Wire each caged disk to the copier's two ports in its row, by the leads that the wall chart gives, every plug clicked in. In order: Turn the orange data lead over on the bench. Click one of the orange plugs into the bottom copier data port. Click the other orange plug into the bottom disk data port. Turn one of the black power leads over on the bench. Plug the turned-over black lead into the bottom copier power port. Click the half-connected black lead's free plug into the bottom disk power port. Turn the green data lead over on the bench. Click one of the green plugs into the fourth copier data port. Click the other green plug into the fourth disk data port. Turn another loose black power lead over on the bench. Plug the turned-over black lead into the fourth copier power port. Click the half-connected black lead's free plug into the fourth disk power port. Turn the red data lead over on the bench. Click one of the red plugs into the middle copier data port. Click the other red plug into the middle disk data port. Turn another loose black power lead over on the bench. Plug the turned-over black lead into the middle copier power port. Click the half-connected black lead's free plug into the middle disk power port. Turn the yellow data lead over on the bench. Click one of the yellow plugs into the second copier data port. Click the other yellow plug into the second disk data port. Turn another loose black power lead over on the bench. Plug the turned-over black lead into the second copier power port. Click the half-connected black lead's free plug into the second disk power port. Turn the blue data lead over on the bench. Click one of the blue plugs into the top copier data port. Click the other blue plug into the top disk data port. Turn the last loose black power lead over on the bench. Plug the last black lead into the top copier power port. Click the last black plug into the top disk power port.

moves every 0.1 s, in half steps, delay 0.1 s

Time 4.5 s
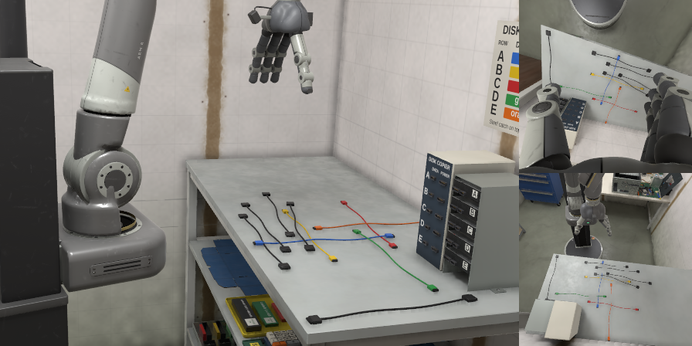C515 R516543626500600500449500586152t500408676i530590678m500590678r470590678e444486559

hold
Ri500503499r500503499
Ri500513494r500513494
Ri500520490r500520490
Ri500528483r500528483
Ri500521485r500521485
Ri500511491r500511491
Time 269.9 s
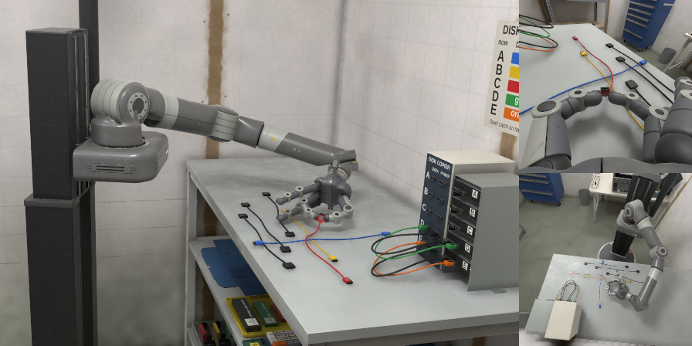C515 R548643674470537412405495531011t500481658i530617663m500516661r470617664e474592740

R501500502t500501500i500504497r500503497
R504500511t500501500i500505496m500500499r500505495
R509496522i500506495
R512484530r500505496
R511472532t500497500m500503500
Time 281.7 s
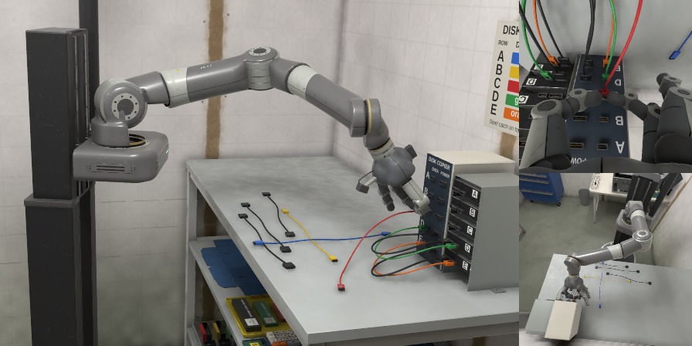C515 R601618628556581515473501596007t500482658i530595677m500513660r470595676e503545695

R505500502501500497500
R505500502
R504500500
hold
R501500502
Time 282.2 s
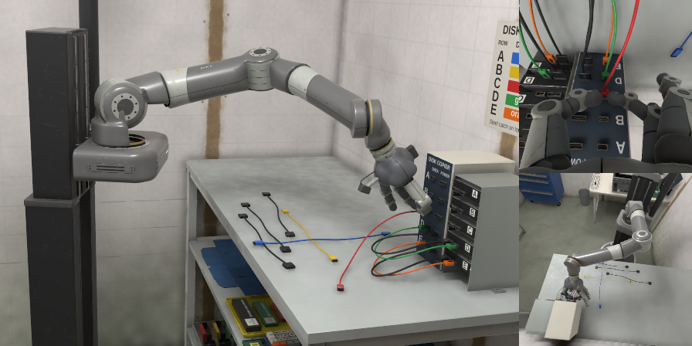C515 R602619629557581515473500596007t500482658i530595677m500513660r470595676e503545695

hold
hold
hold
hold
hold
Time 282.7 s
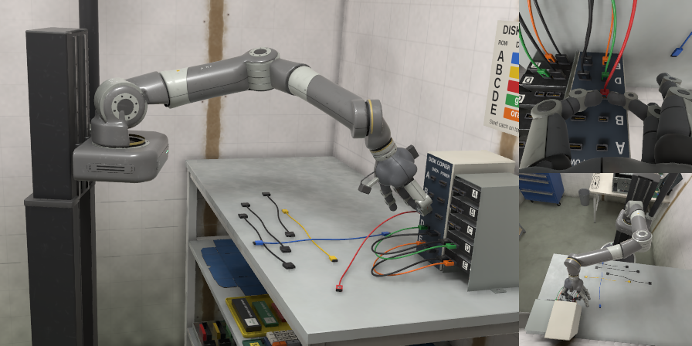C515 R603619629557581515473501596007t500482658i530595677m500513660r470595676e503545695

hold
hold
Rt500510494m500487493
hold
hold
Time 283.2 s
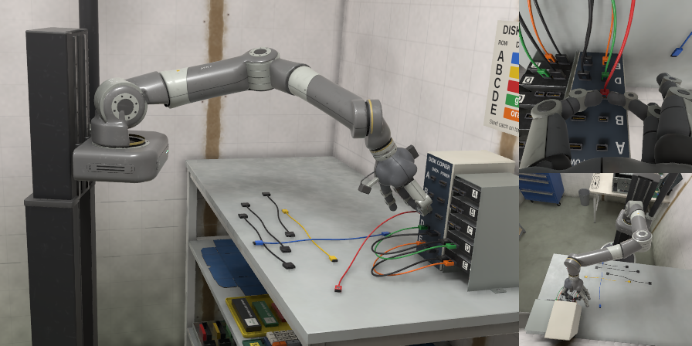C515 R603619629557581515473501596007t500483658i530595677m500513661r470595676e503545695

hold
R500500500500498500500
hold
R502500499501500502500
R503498501
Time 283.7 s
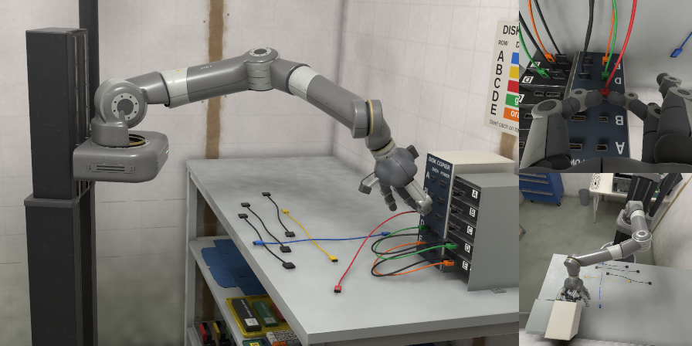C515 R603619629557581516472500596007t500483658i530595677m500513661r470595676e504545694

R504500500
R505500502
hold
R503498501
R504498500
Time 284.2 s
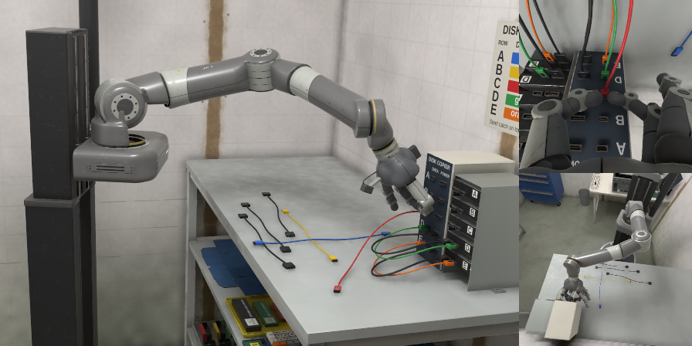C515 R604619629556581516473500596007t500483658i530595677m500513661r470595676e504545694

hold
hold
hold
R500500500
hold
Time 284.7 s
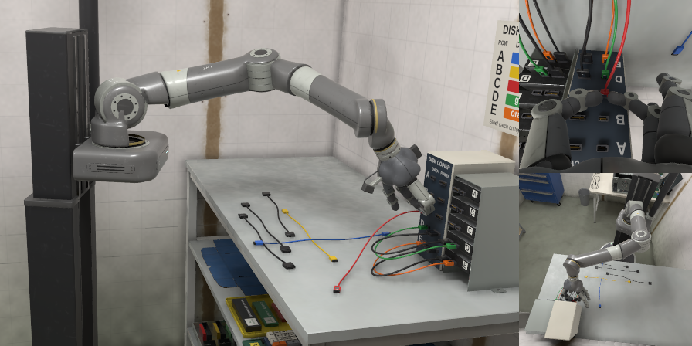C515 R604619629556581516472500596007t500483658i530595677m500513661r470595676e504546694

Rt500505497m500493496
Rt500501500m500499500
Rt500498500m500501500
Rt500497500m500503500
Rt500497500
Rt500499500i500512493m500503500r500512494
Ri500517491m500501499r500520489
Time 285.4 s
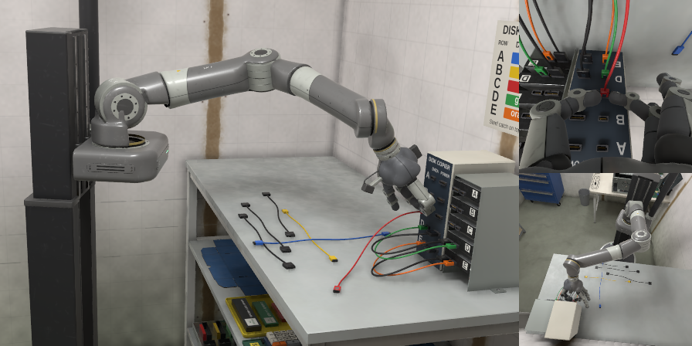C515 R604618629556581516473500596013t500480658i530597675m500516661r470597675e504546694

Ri500517490r500520488
R496500500501500497500i500515489r500516489e501502502
R490500497503500492500i500507494r500511491e499502507
R486502497504500488500i500508494r500508494e497496508
R483502496503500486500r500505496
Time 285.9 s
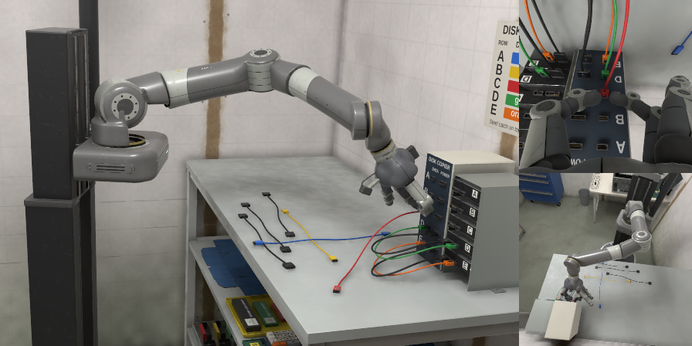C515 R602619629561578517473500596013t500481658i530614666m500516660r470622659e503545695

R488502496502500488500t500502499i500510491m500497499
R495504498t500507497i500505496m500489495r500497503
R499506498t500503499i500505495m500496498r500499500
R500508500t500508496i500502498m500489494r500497502
R500508500t500500501i500504496m500501502r500502498
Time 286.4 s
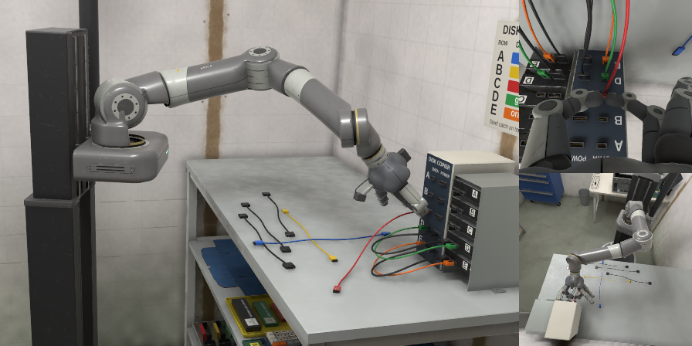C515 R601620628564574518472500596000t500485656i530619662m500509657r470622659e503545696

R500506500t500499502i500503497m500505504r500503498
R500504500i500506494
hold
R503500501
R509500501
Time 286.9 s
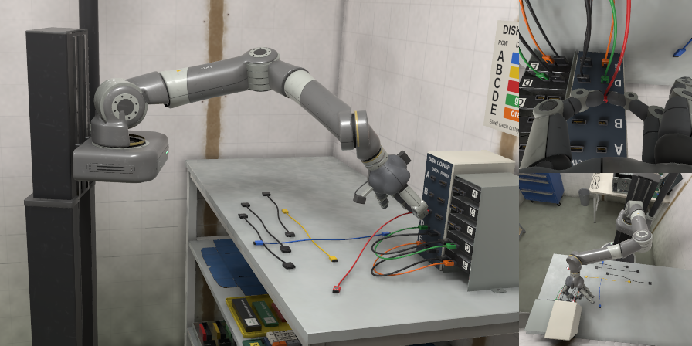C515 R601621628564574518473500596005t500485658i530619662m500513660r470625657e503545696

R512500502
R513500506
R516500507
R518500508t500498502m500499499
R520500511t500497503
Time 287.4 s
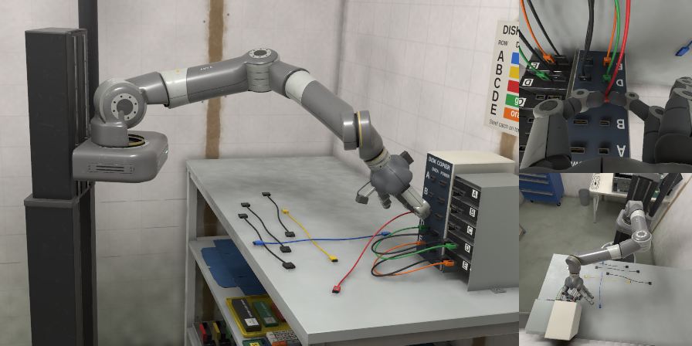C515 R603621628564575517473501596005t500486655i530619662m500515661r470625657e504546695

R520500513t500496504
R520498513t500496504m500497498
Rt500499502i500504496m500493496r500498502
R516498513t500502501i500501500m500488494r500495505
R511498511t500505499i500497502m500483491r500491507
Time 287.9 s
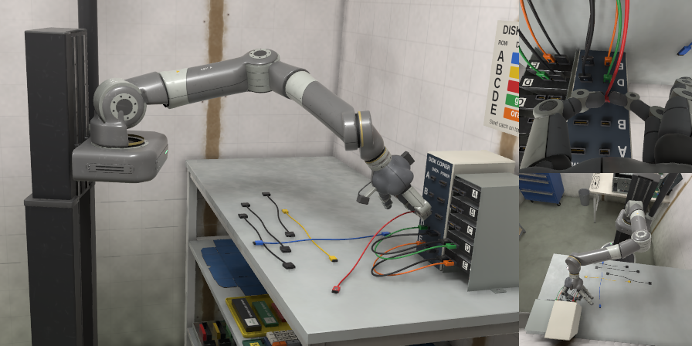C515 R603621628564574517473501596005t500487654i530618663m500515660r470623659e504546695

R504496509t500506499i500494504m500482490r500492507
R495494504t500505500i500492506m500484491r500492506
R488488498t500503500i500496503m500487492r500496503e498496505
R485482495t500498501i500504497m500496496r500503498
R484480493t500493502i500511491m500505500r500510492
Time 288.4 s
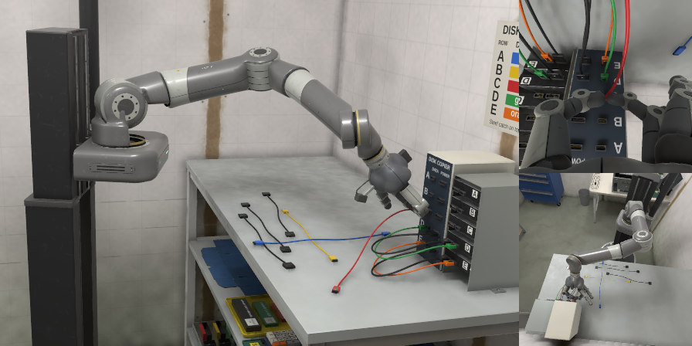C515 R601619629564574518472500596000t500488655i530612667m500509658r470614666e503545696

R487482494t500491503i500512490m500510502r500510491
R492492497t500491503m500510502r500506495
Rt500495501m500505501r500505496
R501498502t500498500r500503497
Rr500503497
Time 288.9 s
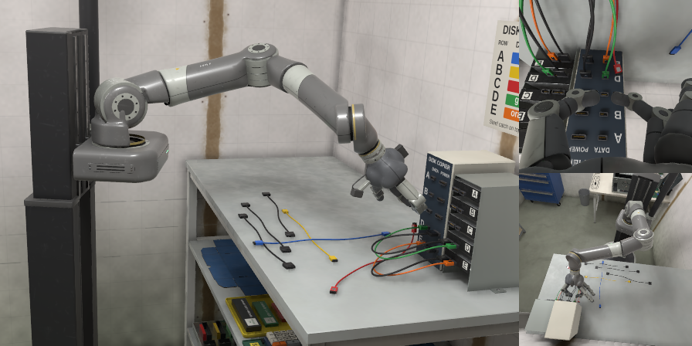C515 R599617628564574518473500596018t500478658i530624657m500519660r470623658e502542696

hold
hold
hold
hold
hold
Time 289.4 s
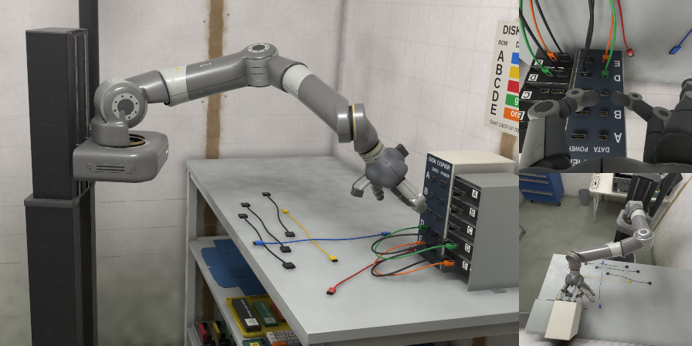C515 R599617628564574518473500596018t500478658i530624657m500519660r470625657e502542696

R490496502501498502500
R478490505500494504500
R465484510497488510500
R458482515494480517500
R461488520491470525500
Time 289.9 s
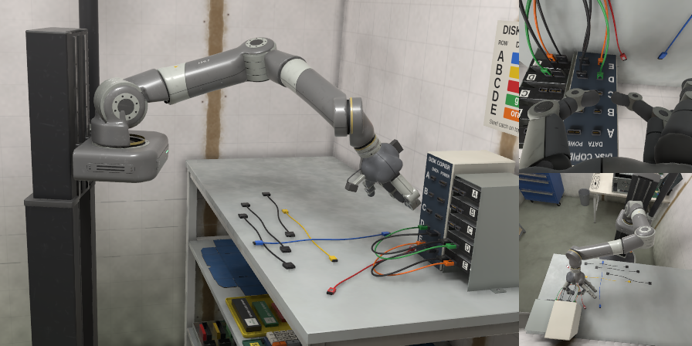C515 R592614630557579522464500593018t500478658i530624657m500519660r470625657e501537696

R467492524489462530500
R474500526487460533500e505496476
R478502526486460534500e508506482
R480506530481458533500
R483510533479458532500
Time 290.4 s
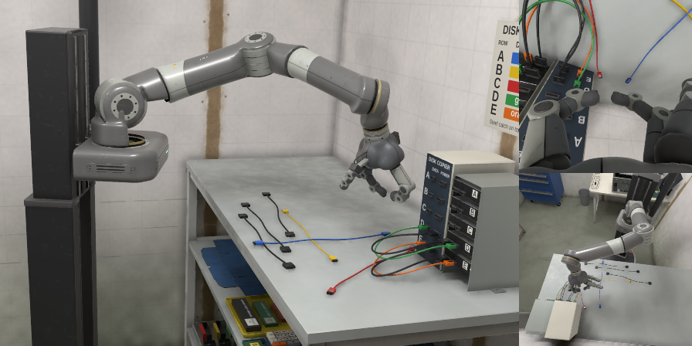C515 R584614637522594524432497574018t500478658i530624657m500519660r470625657e501535692

R488516535478458531500
R493518535474458528500
R495520536473460524500
R499522539472460522500
R504524537470460521500
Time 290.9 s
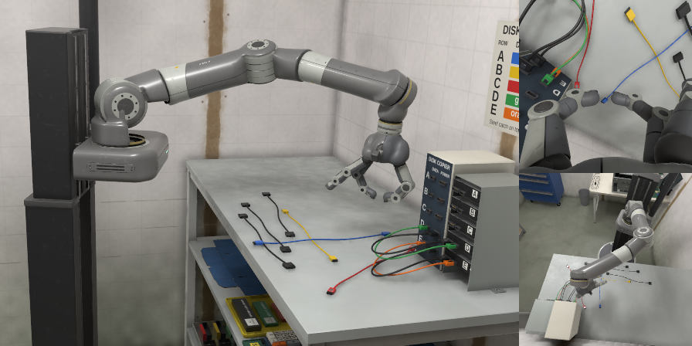C515 R581619647493600502410492543018t500478658i530624657m500519660r470625657e502542697

R508526536469460519500
R511526532467460515500
R514526529466460512500
R516528524465460510500
R519528520464460508500
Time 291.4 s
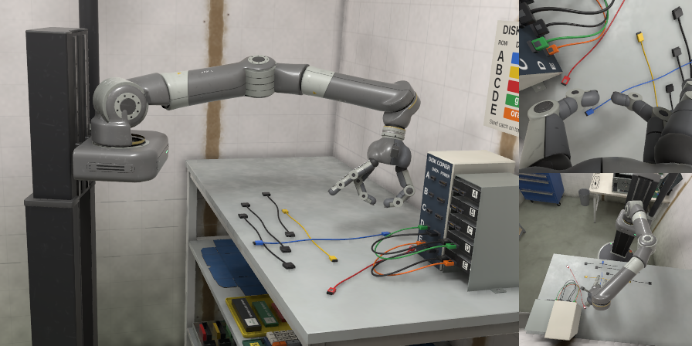C515 R584626654485593467401487509018t500478658i530624657m500519660r470625657e501554707

R520528513465458503500
R521528509464458502500
R524530501465462499500
R530534494466464496500
R536536483473470496500e484562524
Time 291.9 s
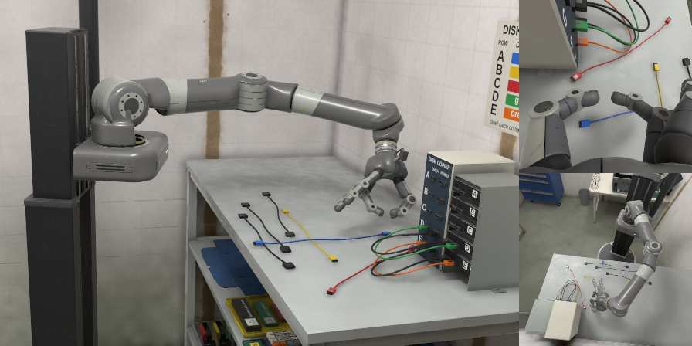C515 R591634655502576435404483477018t500478658i530624657m500519660r470625657e494568721

R538534476481478497500e494556502
R536530471490488496500e511538480
R531526470495494498500
R523516478
R513514484
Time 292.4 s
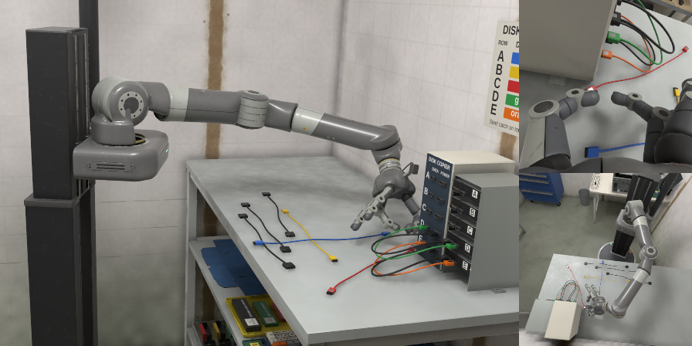C515 R600642648510569429407481468018t500478658i530624657m500519660r470625657e497578715

R508504493501500497500
hold
hold
hold
hold
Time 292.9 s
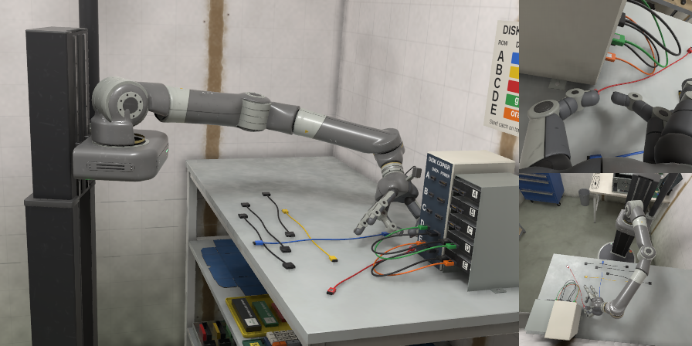C515 R601642647511569429407482468018t500478658i530624657m500519660r470625657e498578714

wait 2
R504506494
R507512486
R509518479
R511520478
R507520486
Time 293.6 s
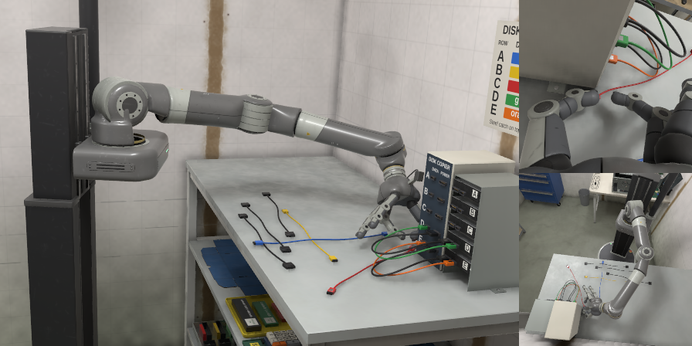C515 R603645644511569429407482468018t500478658i530624657m500519660r470625657e500580709

R503516492
R501512497
R499508498
R496506500
R491506504t500500501
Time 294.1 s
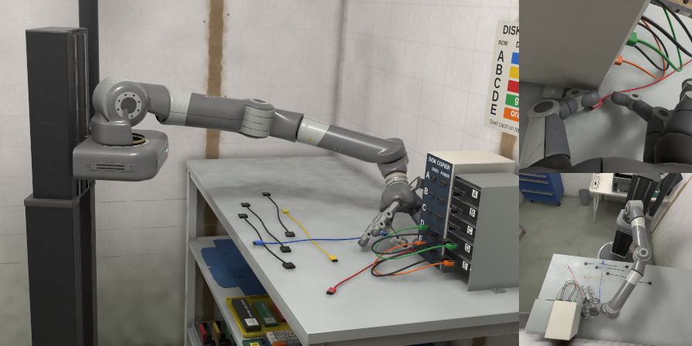C515 R604648643511569429407482468018t500478657i530624657m500519660r470625657e500581708

R485506510
R476506516501498502500
R469506519501496502500
R464506523500496500500t500500501
R460506525500496500500
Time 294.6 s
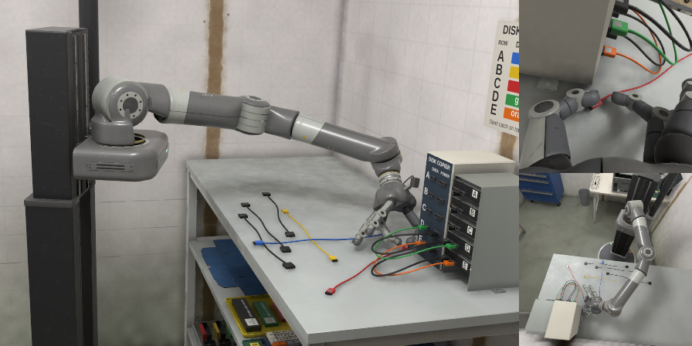C515 R598648646513570429408483466017t500479657i530624657m500519660r470625657e494579719

R460506525499494503500t500500502
R460506525499494503500
R460506525499494503500
R460508525501494502500
R462508524501496502500
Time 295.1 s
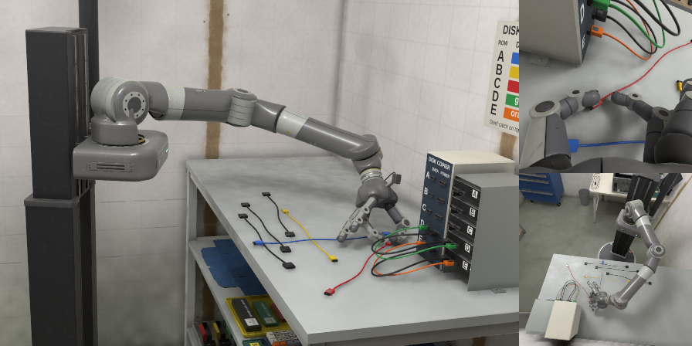C515 R589648651517569430410483461017t500479658i530624657m500519660r470625657e487577730

R467508520499498503500
R476506514499498503500
R486500508
R494490507t500499500
R503476507
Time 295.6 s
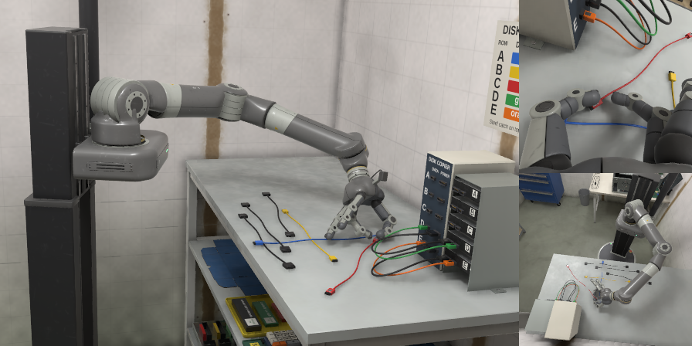C515 R583648656519570431411482458017t500479659i530624657m500519660r470625657e480575738

R510468509t500500499
R516472508
R516480508
R511490506
R503496503
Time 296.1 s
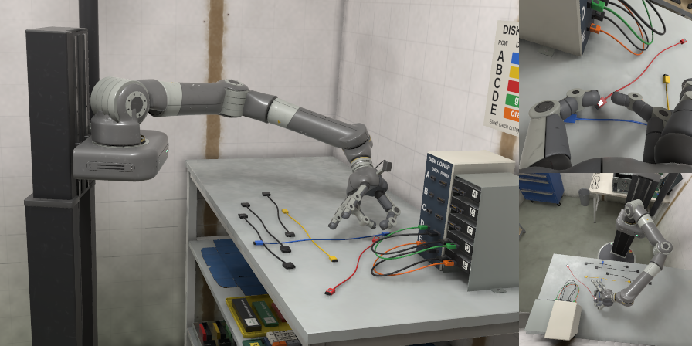C515 R586641658518569430411482458017t500479658i530624657m500519660r470625657e481572736

hold
hold
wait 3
R500500500506502500500
R499500498513506499500
R499498496522512500500
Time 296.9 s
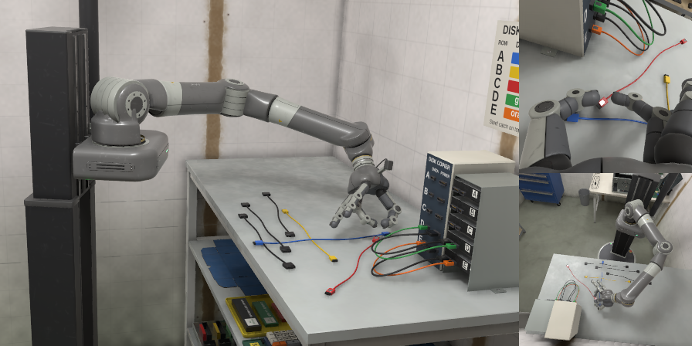C515 R586641659518572432410483459017t500479658i530624657m500519660r470625657e483570735

R499498498530518501500
R500498496539522499500
R500500494543524500500
R499498496545524499500
R499498496545524499500e535452436
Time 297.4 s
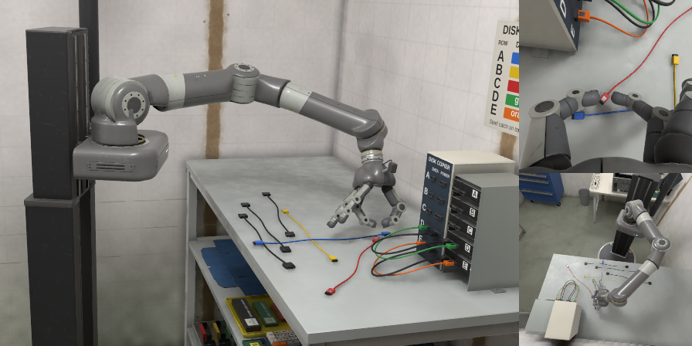C515 R586641658507590457404495474017t500479658i530624657m500519660r470625657e492555723

R498498494546526501500
R498500494546526501500
R498498494547524498500
R496500495545524499500
R497500493545524499500
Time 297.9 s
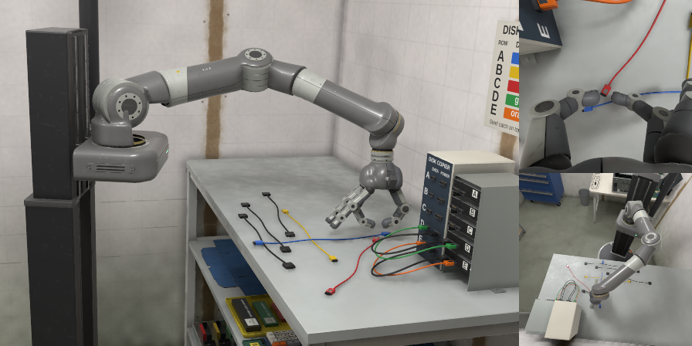C515 R585641658502600497400502497017t500479658i530624657m500519660r470625657e500545704

R497502493545524499500
R495502493545526499500
R496502495545526499500
R496504495547524498500
R496506495545524499500
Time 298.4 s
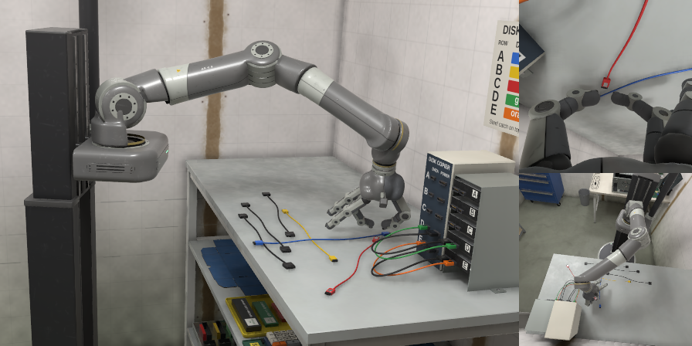C515 R584641658507593537402499522017t500479658i530624657m500519660r470625657e505541684

R493504494541522501500e510510440
R495502498536518498500e508512451
R497504499527514498500
R497504499517510500500
R497502499
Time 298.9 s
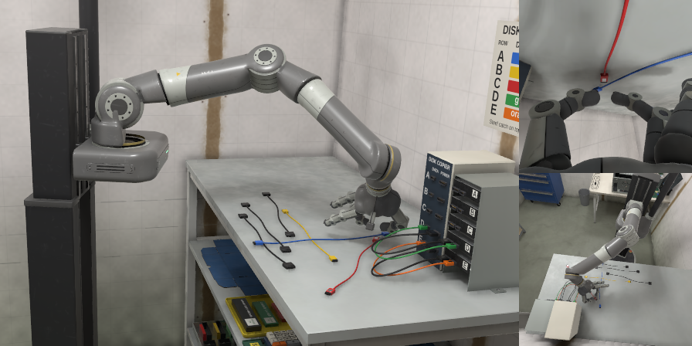C515 R584642658517576562408490537017t500479658i530624657m500519660r470625657e507543672

hold
hold
hold
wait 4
R500510500506500500500
R501522502510502498500
